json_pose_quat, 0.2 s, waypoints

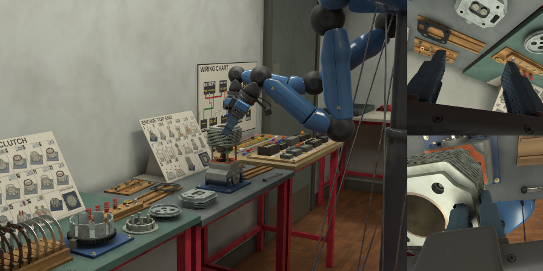R 584 135 1020, -1 15 -99, 27 -95 -14, 15. L 362 391 1064, 44 27 -86, -58 81 -5, 68. Base. Camera -901 1708 1349, 72 -68 -17, -69 -73 0
{"right": {"position": [0.584, 0.135, 1.020], "rotation": [0.074, -0.988, -0.138, -0.003], "gripper": 0.015}, "left": {"position": [0.362, 0.391, 1.064], "rotation": [0.261, -0.302, 0.915, 0.060], "gripper": 0.068}, "base": [0.000, 0.000, 0.000]}

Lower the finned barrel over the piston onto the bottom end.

{"right": {"position": [0.584, 0.136, 1.022], "rotation": [0.085, -0.987, -0.136, -0.004], "gripper": 0.008}, "left": {"rotation": [0.259, -0.297, 0.917, 0.056]}}
